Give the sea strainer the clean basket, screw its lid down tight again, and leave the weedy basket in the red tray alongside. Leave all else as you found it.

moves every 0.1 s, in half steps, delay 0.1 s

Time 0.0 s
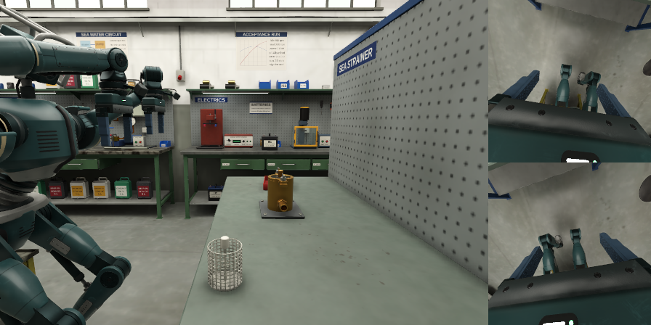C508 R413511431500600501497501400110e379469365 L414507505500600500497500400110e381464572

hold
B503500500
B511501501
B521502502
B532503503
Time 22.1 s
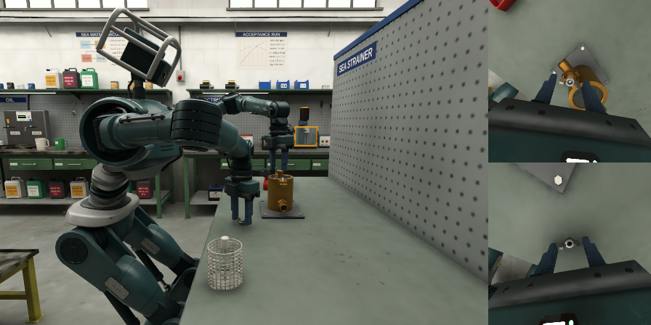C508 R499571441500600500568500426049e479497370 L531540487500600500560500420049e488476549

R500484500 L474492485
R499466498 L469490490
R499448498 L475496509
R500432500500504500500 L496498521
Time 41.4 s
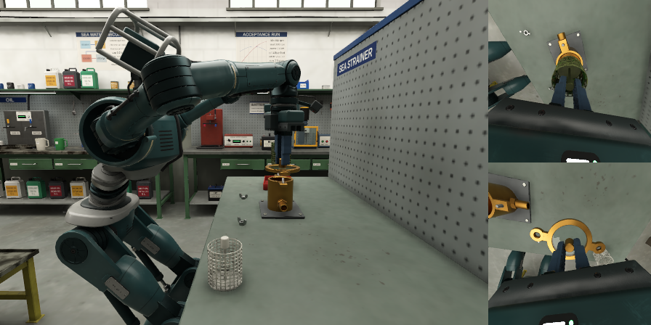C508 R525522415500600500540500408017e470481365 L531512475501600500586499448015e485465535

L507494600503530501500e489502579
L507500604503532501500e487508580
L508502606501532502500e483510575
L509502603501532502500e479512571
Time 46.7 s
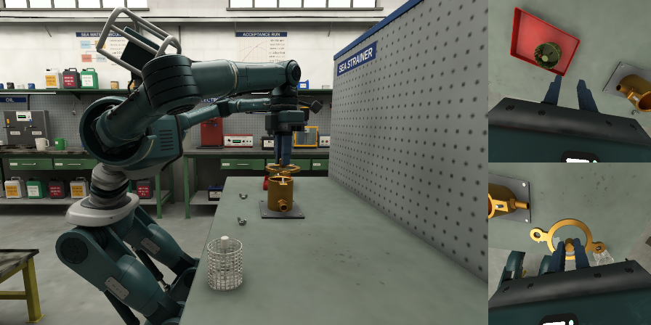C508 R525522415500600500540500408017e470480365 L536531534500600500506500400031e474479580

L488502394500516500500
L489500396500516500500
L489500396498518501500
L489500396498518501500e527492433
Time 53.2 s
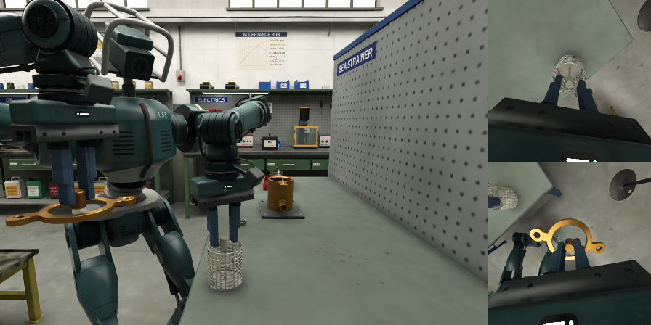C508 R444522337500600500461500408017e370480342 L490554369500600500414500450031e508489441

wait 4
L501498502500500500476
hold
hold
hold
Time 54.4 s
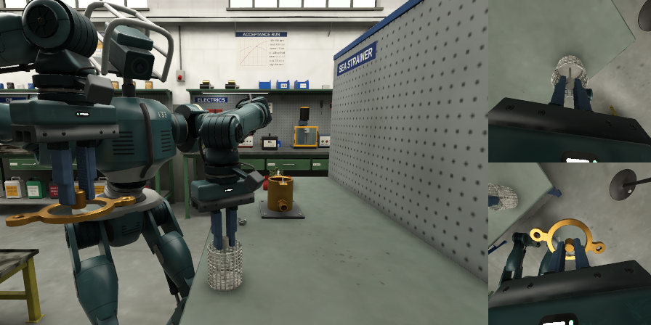C508 R444522337500600500461500408017e370480342 L490555369500600500414500450016e508490441

L500498500
L500488500
L499472498
L500452500
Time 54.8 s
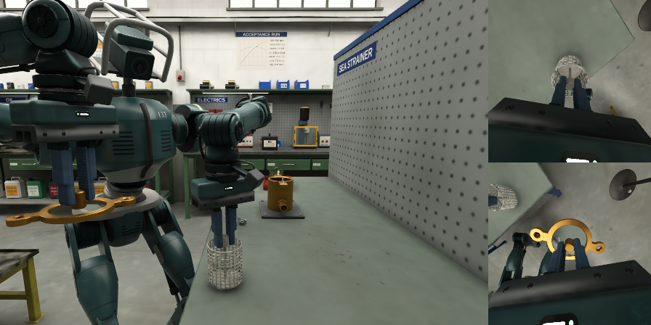C508 R444522337500600500461500408017e370480342 L490553369500600500414500450015e508489441

L498436501500498500500
L500418500500496500500
L500404500500496500500
L501400502500496500500e483448505
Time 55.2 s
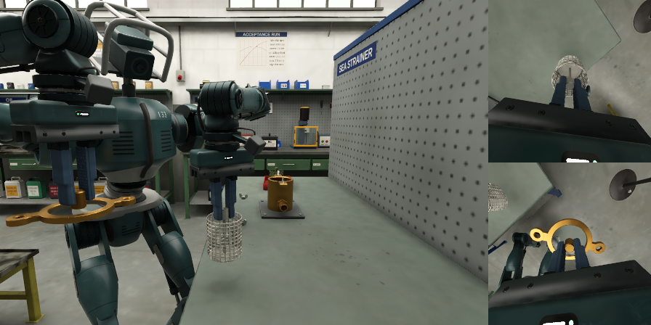C508 R444522337500600500461500408017e370480342 L490538369500600500414500448015e507483442

L499402503500496500500
L498412505500496500500
L498430510
L499462513
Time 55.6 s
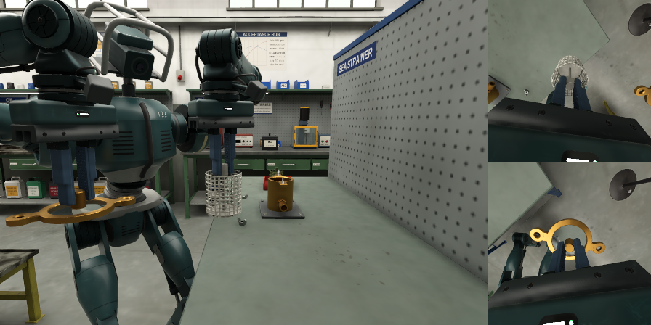C508 R444522337500600500461500408017e370480342 L490517370500600500416500446015e503473443

L499492518
hold
L502500504
hold
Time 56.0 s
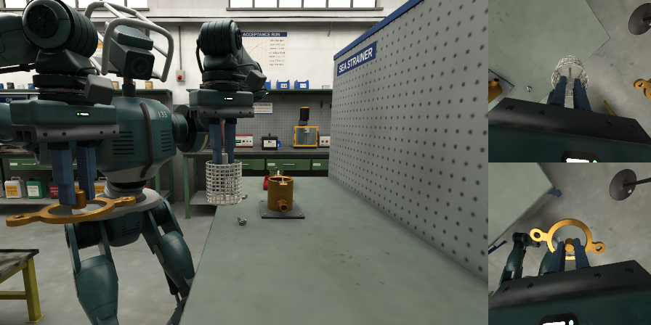C508 R444522337500600500461500408017e370480342 L490515373500600500416500446015e504470446

hold
B500500503
B500501510
B499502521
B498503533
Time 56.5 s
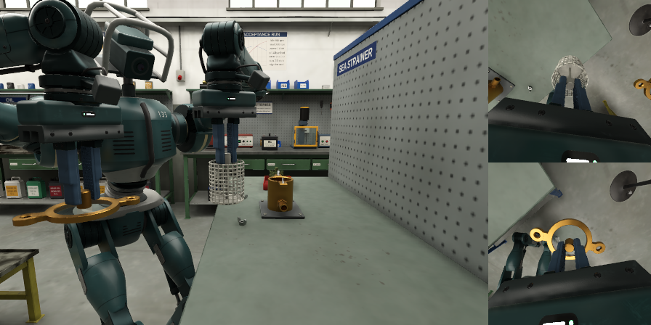C508 R447522338500600500463500407017e372480342 L492515374500600500417500444015e505470447

B498503543
B498504552
B498505559
B498505565
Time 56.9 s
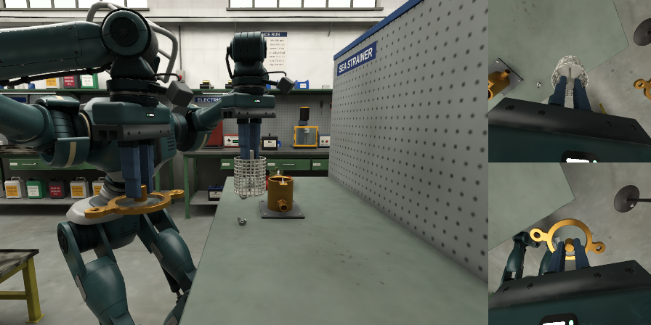C508 R465522347500600500477500403017e388480340 L504515389500600500426500433015e507470461

B497505571
B497506575
B497506576
B497506576
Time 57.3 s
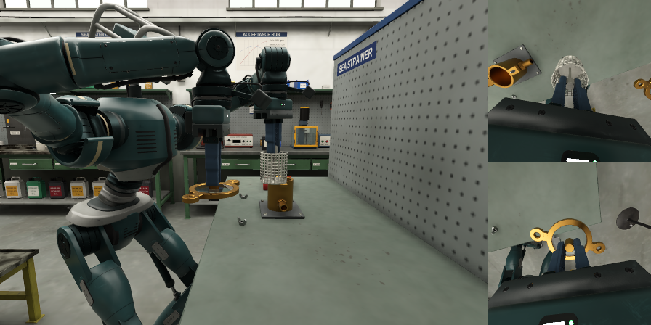C508 R491522366500600500499500400017e417480342 L519515416500600500443500418015e506471486

B497506575
B497505572
B497505568
B497505561
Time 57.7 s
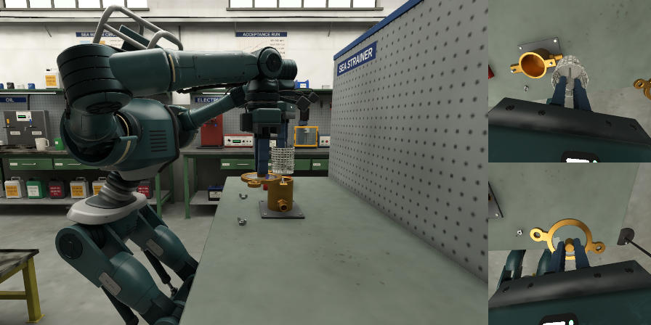C508 R512522391500600500522500402017e446480351 L528515446500600500463500407015e499471511

B498504554
B499503544
B499503535
B499502524
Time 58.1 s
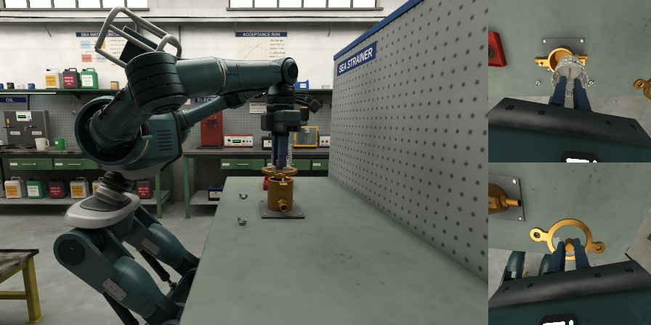C508 R523522410500600500537500407017e465480361 L531515467500600500478500403015e491471529

B499501513
hold
hold
hold
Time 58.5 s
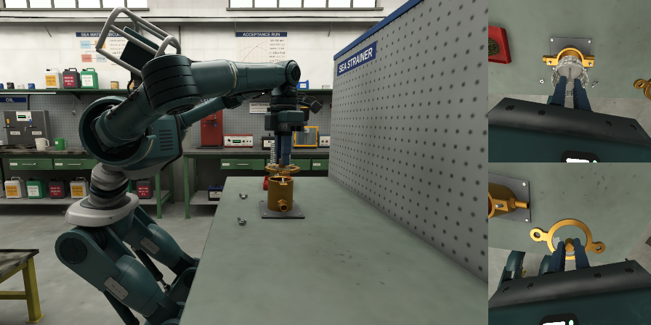C508 R525522415500600500540500408017e470480365 L530515472500600500481500402015e488471533

hold
L500510500
L500522500
L503530501
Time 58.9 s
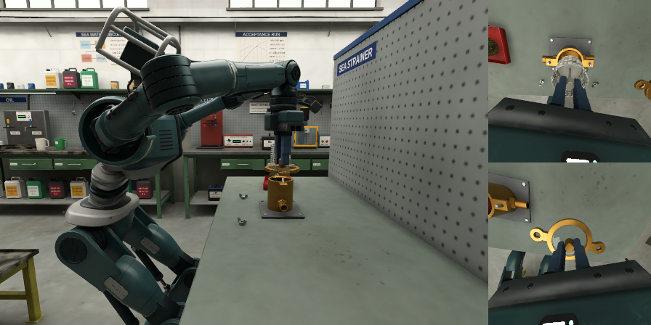C508 R525522415500600500540500408017e470480365 L530516472500600500481500402015e488471533

L503532501
L502532499
L500534500
L500542500
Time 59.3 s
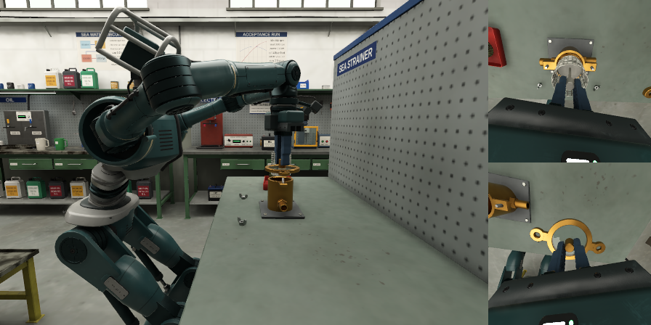C508 R525522415500600500540500408017e470480365 L531523472500600500481500402015e489474534

L500550500
L500558500
L498560501
L498560501
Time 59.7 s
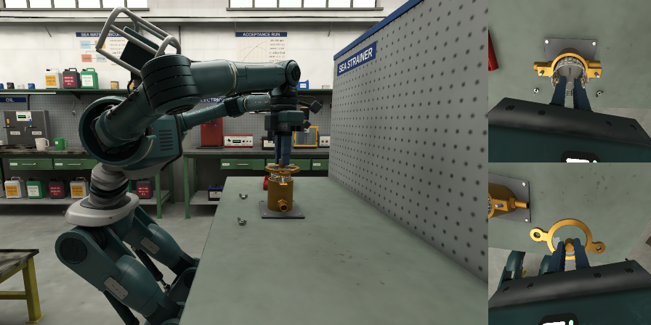C508 R525522415500600500540500408017e470480365 L531535472500600500481500402015e491479535

L500558500
L500550500
L498538501
L498526501
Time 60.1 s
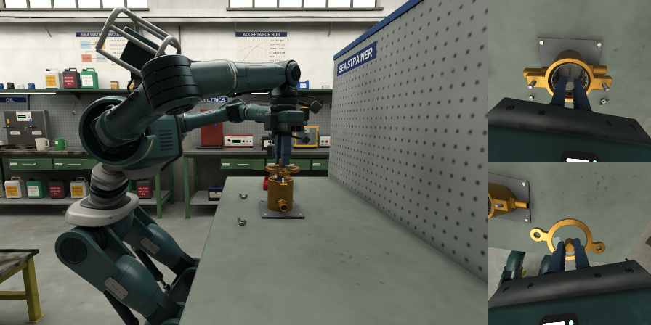C508 R525522415500600500540500408017e470480365 L531547472500600500481500402015e493485536

L500518500
L500508500
L500506500
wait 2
L500500500
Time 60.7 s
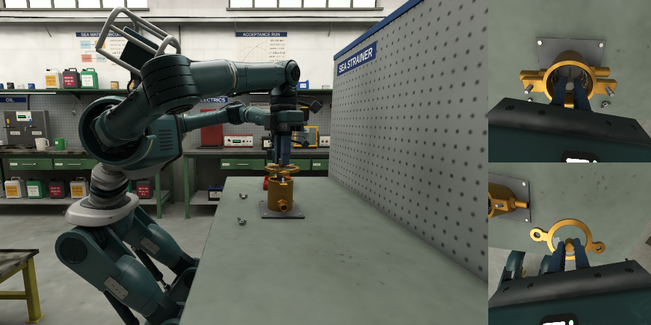C508 R524522415500600500540500408017e470480365 L531550472500600500481500402015e493487536

hold
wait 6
L500500500500500500516
hold
hold
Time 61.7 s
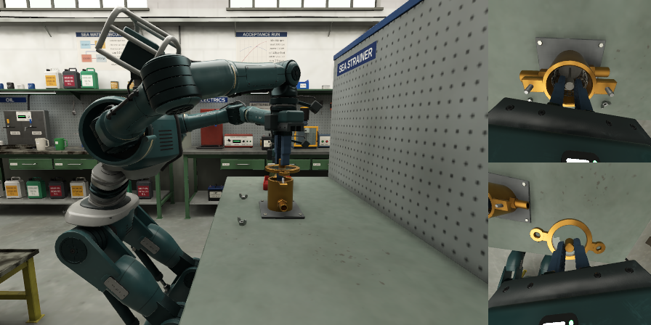C508 R525522415500600500540500408017e470480365 L531550472500600500481500402023e493487536

hold
L500496500
L500488500
L500474500
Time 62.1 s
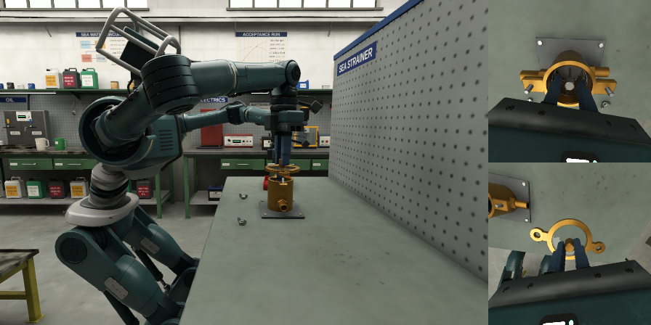C508 R525522415500600500540500408017e470480365 L531549472500600500481500402031e493487536

L500452500500494500500
L497434503500486500500
L487434510500476500500
L479448522500468500500
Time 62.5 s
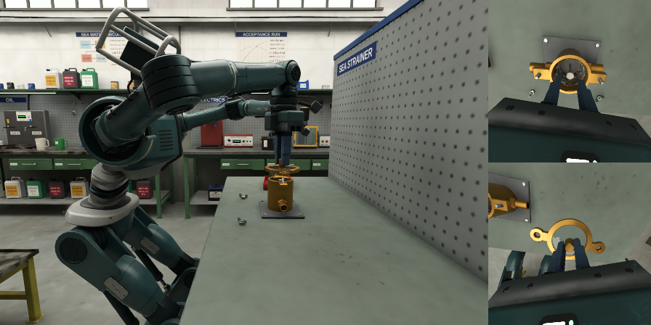C508 R525522415500600500540500408017e470480365 L530538472500600500489500401031e492482537

L471470533500466500500
L462490539500466500500
L462500539500466500500
L464502538500466500500
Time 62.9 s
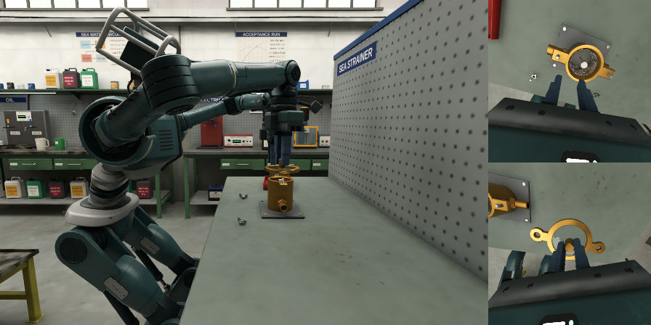C508 R525522415500600500540500408017e470480365 L524533480500600500515500401031e489477545

L466504537498464501500e483486545
R499498503 L466504537498464501500
R502498514 L465502535501466502500
R504500529 L467502534501466502500
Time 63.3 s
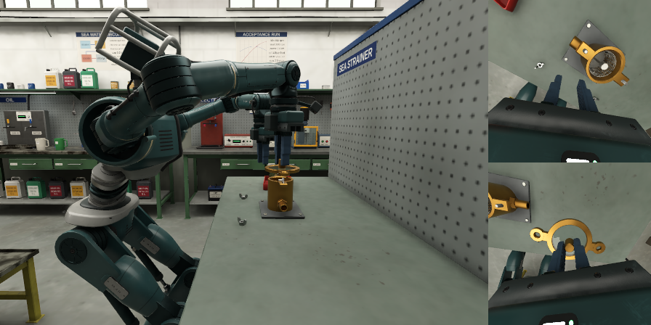C508 R525522415500600500540500408017e470481365 L516533488500600500541500409031e485474556

R507504550500498500500 L468506536500464500500
R508506568 L468508536500464500500
R509508585500498500500 L469512533500466500500
R512508595500496500500e541490563 L468518532500466500500
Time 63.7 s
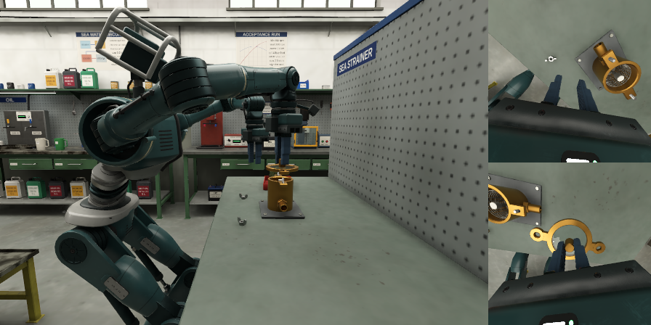C508 R526523428500600500541500409017e475480371 L509535496500600500564500423031e481473564

R513510599e542490571 L469526533500466500500
R513510599502496499500e540494574 L472534530498466501500
R512510602e534496577 L475542527499466503500
R513510597500498500500 L477552523501466502500
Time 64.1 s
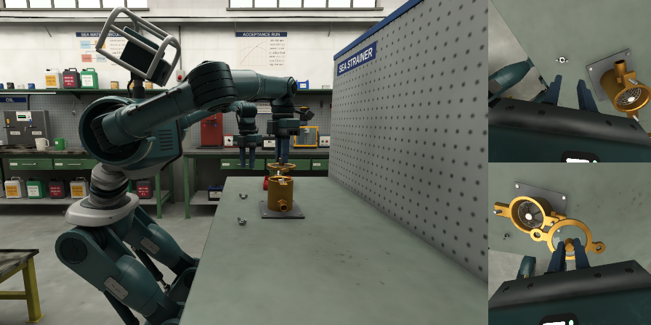C508 R529526450500600500544500410017e485478386 L502541503500600500582500443031e477474572

R511510594499496498500 L481562517500468500500e500514509
R509510585 L488570512500474500500
R509514564 L494564507500486500500
R506518543 L497550503
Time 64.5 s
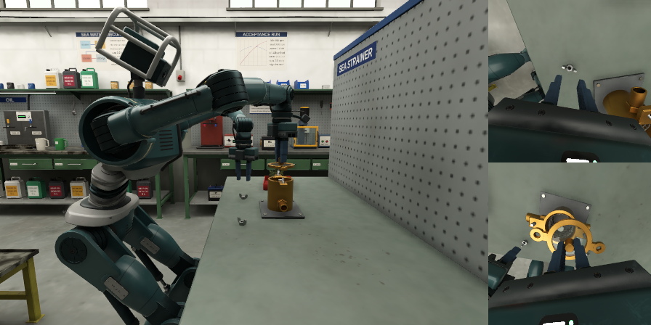C508 R531529470500600500545500411017e491479404 L499555506500600500592500462031e477478575

R503514521 L500530500
R500504504 L500512500
R499500498 L500502500
L500500500
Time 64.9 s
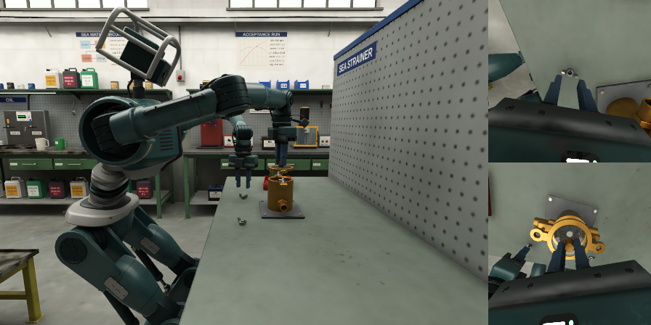C508 R532532474500600500545500411017e492481410 L499561506500600500593500462031e479481574

R500498500
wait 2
R498506501501498502500 L500500500500500500518
R498514501 L500502500
R499518498 L500512500500506500500
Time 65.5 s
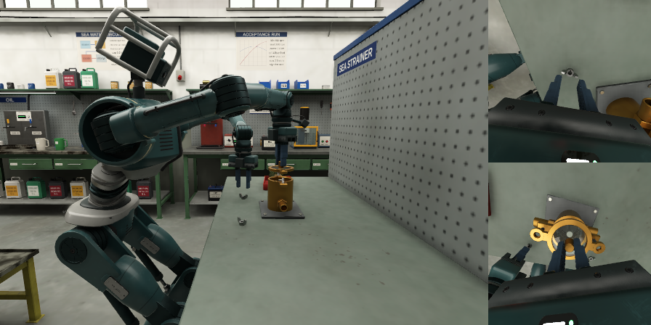C508 R532533474500600500546500411017e492481410 L499561506500600500593500462035e479481574

R499516498 L500524500500512500500
R500516500 L500532500500512500500
R500518500 L500532500499508498500
R498518501 L497530499
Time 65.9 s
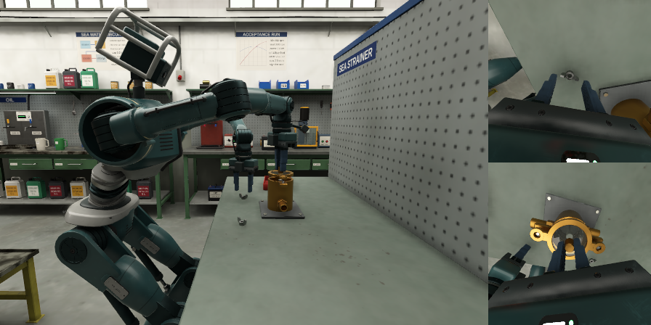C508 R532537474500600500546501411017e493484409 L499566506500600500590500456049e480484574

R498514501 L497524499500502500500
R500506500 L500514500
R500502500
hold
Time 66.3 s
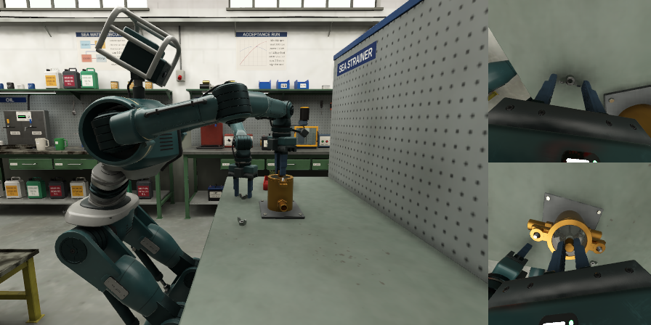C508 R532540474500600500546500411017e493485409 L499571506500600500589500455049e481487573

hold
R500498500
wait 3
R500500500500500500531 L500500500500500500478
hold
hold
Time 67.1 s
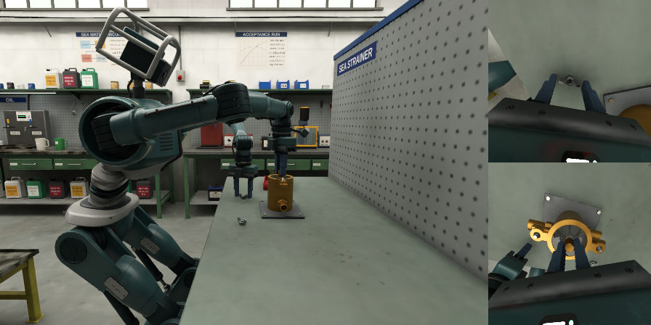C508 R532540474500600500546500411017e493485409 L499571506500600500589500455047e481487573

hold
hold
hold
R500496500 L500494500
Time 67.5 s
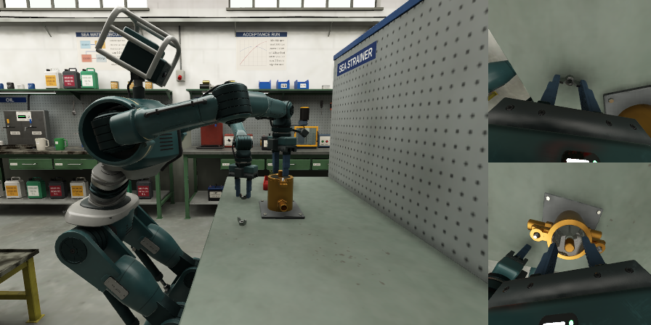C508 R532540474500600500546500411048e493485409 L499571506500600500589500455037e481487573

R500484500 L500484500
R497468497 L500468500500498500500
R488448488500498500500 L500446500500492500500
R472444471500496500500 L499426498500486500500
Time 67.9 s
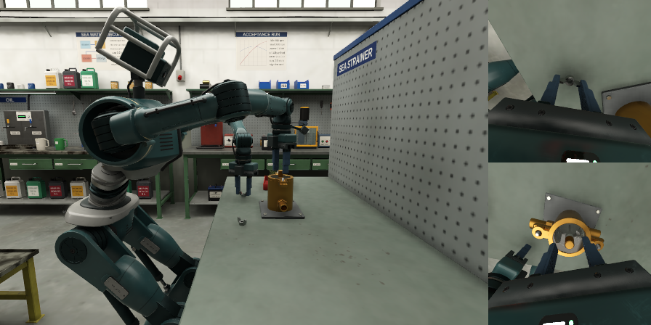C508 R531537473500600500546501411048e493483409 L499567506500600500589500455037e480485574

R449466448500492500500 L499412498500480500500
R432492432500488500500 L504404498500476500500e479454503
R427504425500486500500 L510400493500474500500e481448496
R425510424500484500500 L522404486500470500500
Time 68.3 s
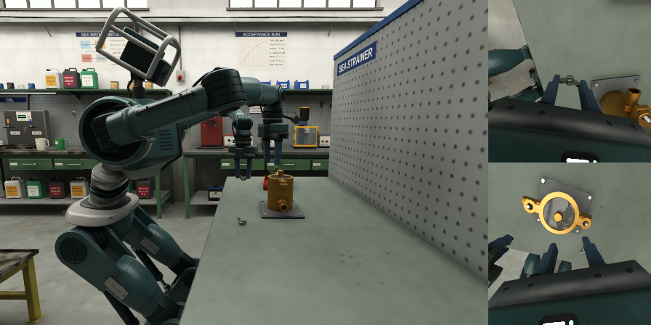C508 R521529463500600500551500414048e489479395 L499549506500600500595500468037e476476576

R426522426498484501500 L540418478502470499500
R431538432498484501500 L560436467502470499500
R442562443499484503500e465528437 L575460458500470500500
R457582458501486502500e474534452 L582482453500472500500
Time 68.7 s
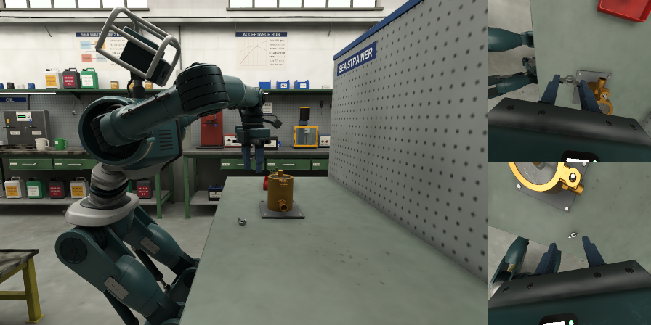C508 R505534447501600500561499421048e480482376 L508530501500600500600500490037e476468569

R473592475501490502500 L584496452499476498500
R485588487498492501500 L575504458501482497500
R494572496 L561508469501488497500
R498550501 L543506479499494498500
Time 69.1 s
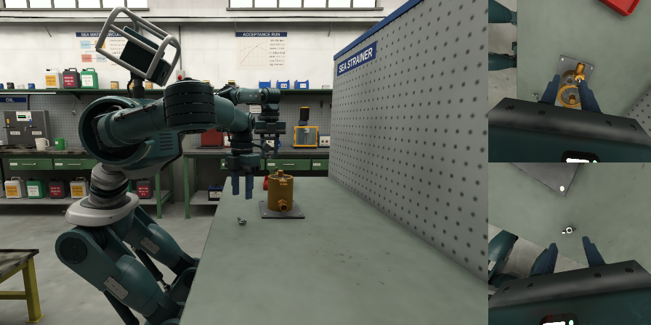C508 R499553440500600500568500426048e477491369 L525528491499600500600501509037e484469553

R500528500 L524502489
R500510500 L509500496
R500502500
hold
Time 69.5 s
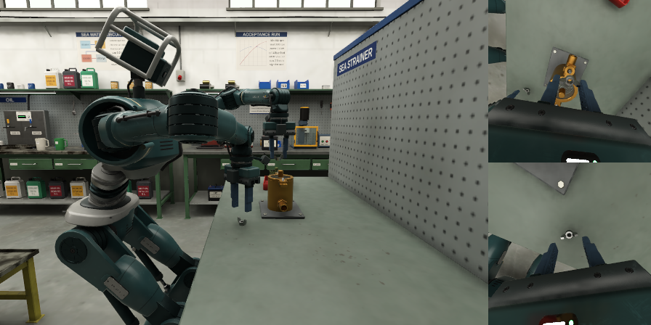C508 R498561440500600499568500427048e478494369 L531529487500600500599500512037e486471548

hold
R500514500 L500512500
R500526500 L502524499
R501534502502500499500 L501534497e503508497
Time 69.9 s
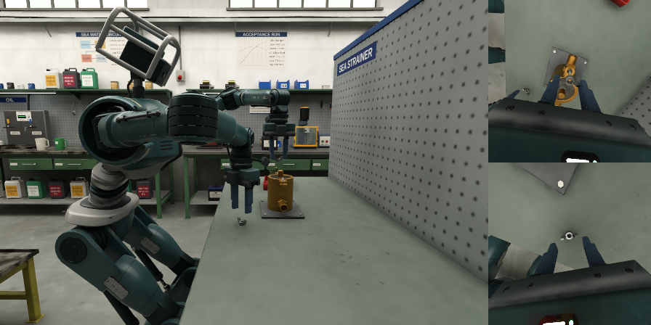C508 R498563440500600499568500427048e478495369 L531530487500600500599500511037e486471548

R501536502e502512499 L499536498
R500532500 L499530498
R500524500 L500522500
R499514498 L501516502
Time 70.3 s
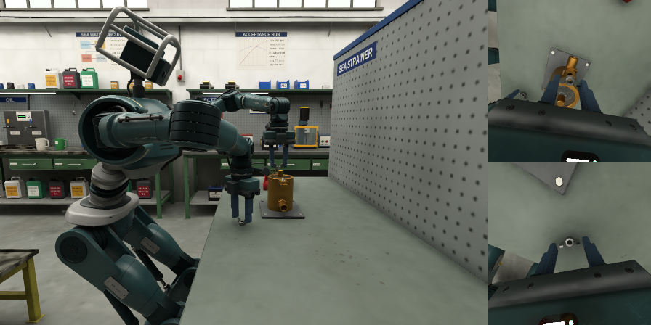C508 R499570441500600500568500427048e479498370 L531538487500600500599500512037e487473548

L501512502500508500500
R500500500 L500508500500544500500
L500506500502584499500
L500506500502602499500
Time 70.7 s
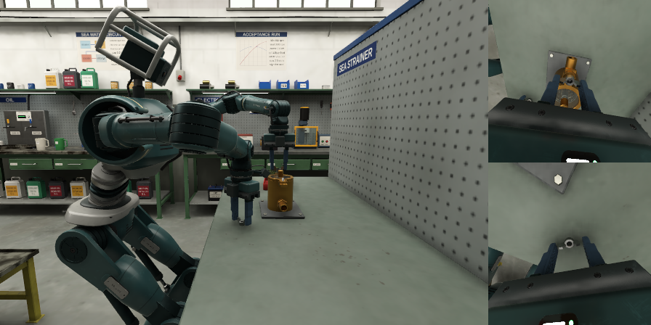C508 R498571440500600500568500427048e479499370 L531539487500600500599500489037e488475548

L500506500502598499500
L500506500502562499500
L502506499502522499500
hold
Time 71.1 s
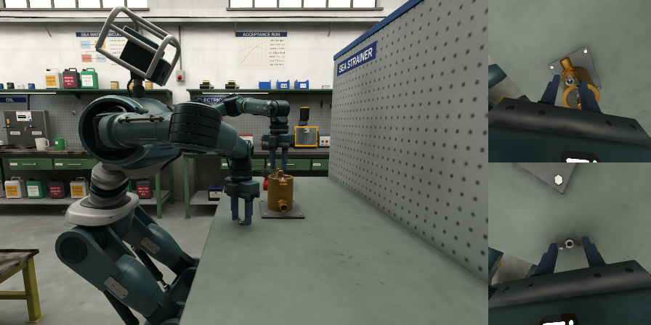C508 R498571441500600500568500427048e479499370 L531539487500600499578500437037e489478549

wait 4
R502500499
hold
hold
hold
L500500500500500500500
hold
hold
hold
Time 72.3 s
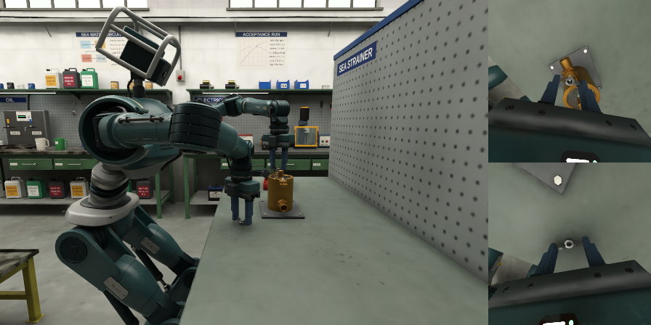C508 R499571440500600500568500427048e479499370 L531539487500600499578500437037e489478549

R500500500501500502478 L502500499500500500512
hold
R500502500500500500500
hold
hold
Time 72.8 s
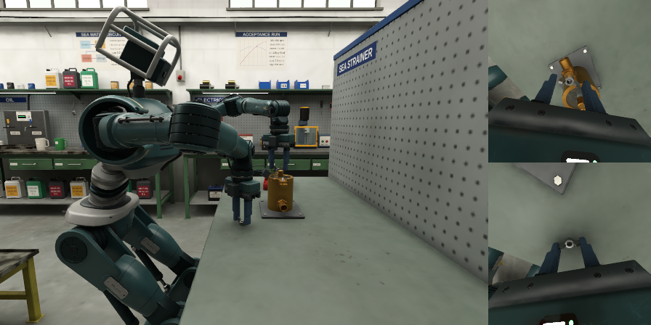C508 R499571440500600501568501427037e479499370 L531539487500600499578500437049e489478549

hold
R500496500 L494500496
R500486500 L480494485502500499500
R500472500 L469490483
R500454500 L461494502
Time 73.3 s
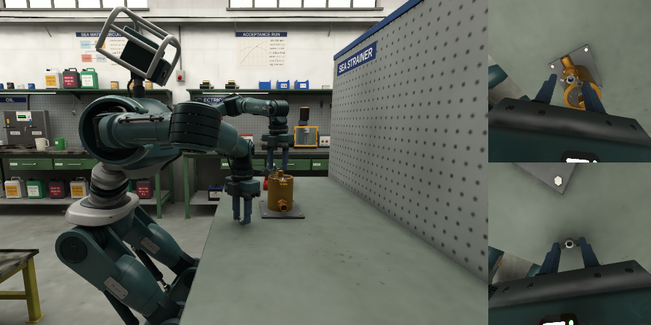C508 R499570440500600501568500427037e479498370 L530539486500600500578500437049e489478549

R501436502500502500500 L461500521
R501426502498508501500 L467500530498498501500
R504422498500512500500 L481500530
R508422494500516500500 L500500535501496502500
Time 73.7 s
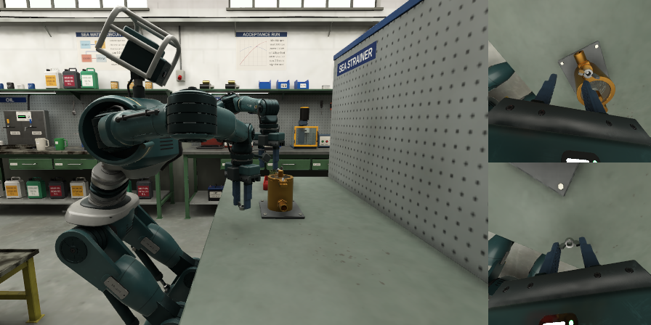C508 R499556441500600500566500425037e477492369 L522538489501600500578499437049e486476555

R515424489500518500500e488462497 L518502536
R525428482500518500500e488466497 L527502532500496500500
R534434474500518500500e487474495 L533500525
R544446467498518501500 L534500502500496500500
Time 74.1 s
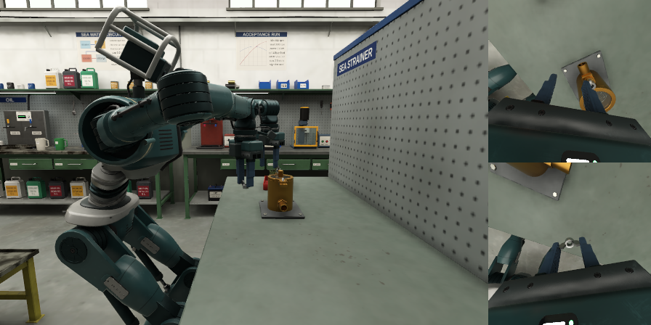C508 R502539438500600501556500417037e475485368 L524538496500600500580500439049e485477560

R552460459498514501500 L529502481
R559470454500508500500 L519502470502496499500
R559480454500504500500 L504502465
R557486457 L487500460500496500500
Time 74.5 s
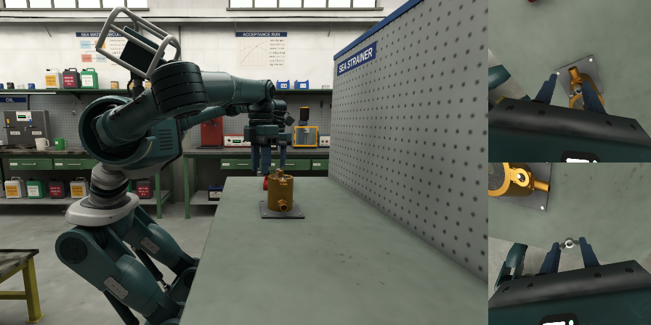C508 R513530430500600500547500412037e473483367 L530538494500600500581500442049e487478555

R549492463 L475500463
R534496472 L466500473498498501500
R521496484 L466500493500496500500e493488510
R510498493 L467500510500496500500e488486523
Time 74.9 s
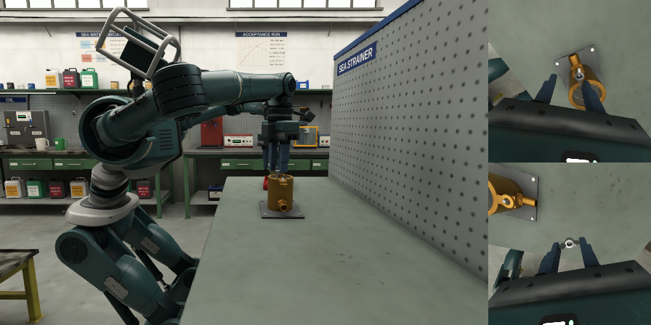C508 R524527422500600500546501411037e473483367 L525538486500600500583500444049e488477551

L475500522e487490530
R498500501 L490500533500498500500
L509500540500496500500
L523502538500496500500
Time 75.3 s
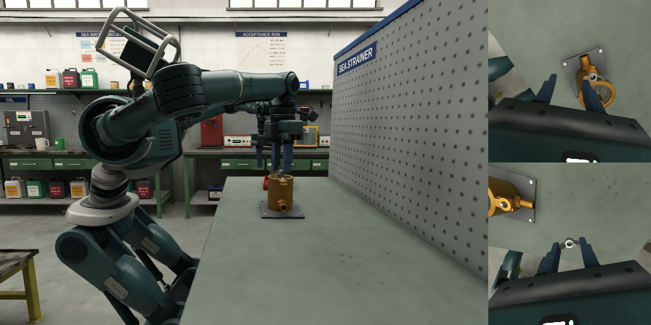C508 R525527421500600500546500411037e474483367 L521538491501600500584500445049e486475557

L530502528501496502500
L535500509501496502500
L530500489500496500500
L523500477499496498500
